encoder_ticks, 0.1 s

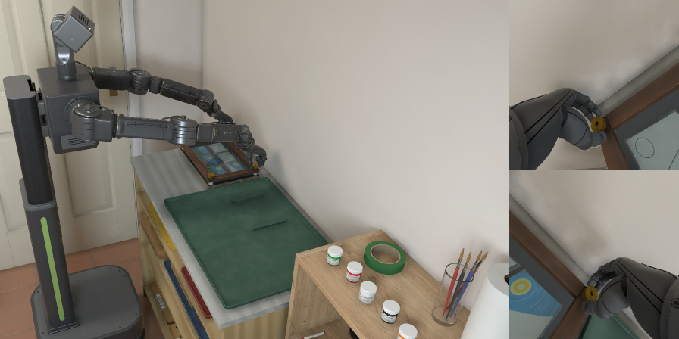R joints 82 16 -110 42 81 -36 33, 726 -153 898, 0 0 -100, 99 10 -1, 22, tips 12 22 104, 20 57 105, 4 56 105, -8 33 50, -18 34 45. L joints 75 17 -92 45 57 -47 48, 723 157 897, -1 0 -100, -100 -10 1, 22, tips 11 -21 104, 21 -57 105, 5 -56 105, -8 -34 50, -18 -34 45. Torso joints 769. Base. Camera -143 -1773 2000, 40 75 -52, 90 -44 6
2977,2228,798,2527,2965,1640,2424,22,12,22,104,20,57,105,4,56,105,-8,33,50,-18,34,45,2903,2240,1006,2560,2691,1508,2597,22,11,-21,104,21,-57,105,5,-56,105,-8,-34,50,-18,-34,45,769,0,0,2048

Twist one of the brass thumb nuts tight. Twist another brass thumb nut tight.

2964,2234,828,2510,3015,1651,2303,27,12,19,104,20,60,105,4,60,105,-8,33,50,-18,34,44,2905,2228,1000,2556,2656,1481,2677,28,12,-18,104,21,-60,105,5,-60,105,-8,-34,50,-18,-34,45,769,0,0,2048
